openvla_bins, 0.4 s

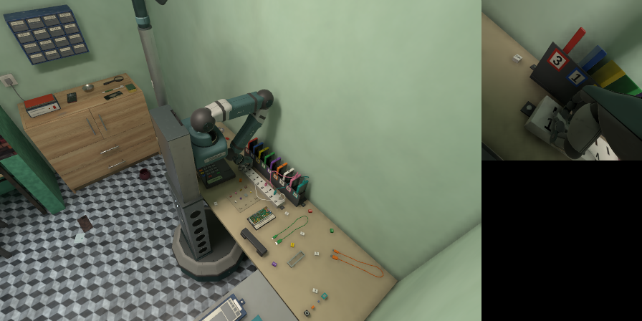R 33 56 1630, -1 69 73, 86 -37 36, 0, tips 18 34 104, 19 55 107, 6 43 72. Base. Camera 1249, 1 -69 -73

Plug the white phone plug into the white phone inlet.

128 128 128 128 128 128 0 128 129 128 128 127 127 128 128 125 128 128 128
